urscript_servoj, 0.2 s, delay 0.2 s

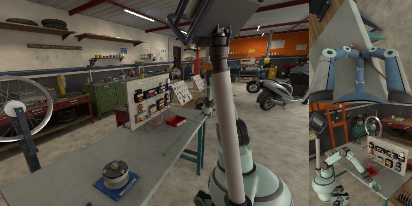R joints 61 40 90 -116 -14 -63, 331 -613 807, 37 -49 -79, -47 64 -61, 8, tips 0 -12 133, 10 5 133, -11 5 133. Torso joints 142. Base. Camera -164 689 1333, 63 -72 -28, -76 -65 -5
servoj([1.0721, 0.6906, 1.5732, -2.0213, -0.2459, -1.0961])
rq_move(241)
set_thumb([0.000, -0.012, 0.133])
set_index([0.010, 0.005, 0.133])
set_middle([-0.011, 0.005, 0.133])
set_torso([0.142])
set_base([0.000, 0.000, 0.0000])

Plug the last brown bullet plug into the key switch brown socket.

servoj([1.0729, 0.6974, 1.5706, -2.0049, -0.2456, -1.1175])
rq_move(255)
set_thumb([0.000, -0.009, 0.131])
set_index([0.004, 0.002, 0.130])
set_middle([-0.004, 0.003, 0.129])
